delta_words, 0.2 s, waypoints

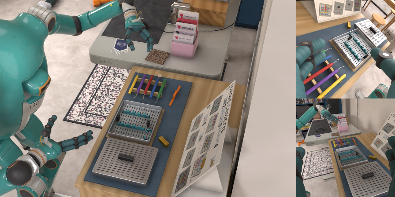R -255 1064 1009, 52 7 85, 85 1 -52, 126, tips 0 -75 146, 12 74 147, -12 74 147. L -29 1142 1558, 30 44 -85, -81 -35 -47, 72, tips 0 49 146, 12 -40 147, -12 -40 147. Base. Camera 2110, 0 68 73, 100 0 0

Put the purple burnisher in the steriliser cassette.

R right 0 L right 2 down 18 near 4 tipaway 2 ccw 6 tipleft 11 close 18t500491500i500512500m500512500 B500500500
